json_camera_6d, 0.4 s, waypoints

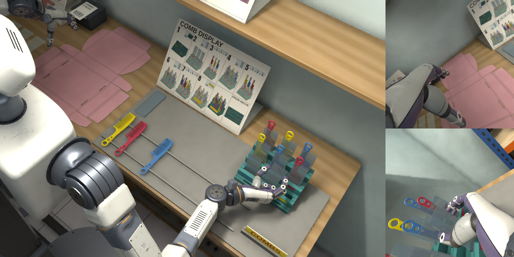R 274 151 1302, 61 -64 48, 78 58 -22, 46, tips 17 14 124, 23 76 125, 7 75 125, -10 42 56, -22 42 51. L -467 -335 1422, -4 58 81, -61 63 -48, 96, tips 15 12 123, 21 -106 124, 4 -106 125, -13 -107 122, -28 -104 102. Camera 1272, 4 -58 -81
{"right": {"position": [0.274, 0.151, 1.302], "rotation": [0.135, -0.509, -0.850, 0.783, 0.580, -0.223], "gripper": 0.046, "thumb": [0.017, 0.014, 0.124], "index": [0.023, 0.076, 0.125], "middle": [0.007, 0.075, 0.125], "ring": [-0.010, 0.042, 0.056], "little": [-0.022, 0.042, 0.051]}, "left": {"position": [-0.467, -0.335, 1.422], "rotation": [0.792, 0.514, -0.328, -0.609, 0.628, -0.485], "gripper": 0.096, "thumb": [0.015, 0.012, 0.123], "index": [0.021, -0.106, 0.124], "middle": [0.004, -0.106, 0.125], "ring": [-0.013, -0.107, 0.122], "little": [-0.028, -0.104, 0.102]}}

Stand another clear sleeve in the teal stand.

{"right": {"position": [0.267, 0.151, 1.311], "rotation": [0.082, -0.549, -0.832, 0.791, 0.543, -0.281], "gripper": 0.031, "thumb": [0.016, 0.028, 0.122], "index": [0.023, 0.067, 0.124], "middle": [0.007, 0.069, 0.123], "ring": [-0.011, 0.041, 0.057], "little": [-0.022, 0.042, 0.051]}, "left": {"position": [-0.467, -0.335, 1.422], "rotation": [0.792, 0.515, -0.328, -0.609, 0.628, -0.485], "gripper": 0.096, "thumb": [0.015, 0.012, 0.123], "index": [0.021, -0.106, 0.124], "middle": [0.004, -0.106, 0.125], "ring": [-0.013, -0.107, 0.122], "little": [-0.028, -0.104, 0.102]}}
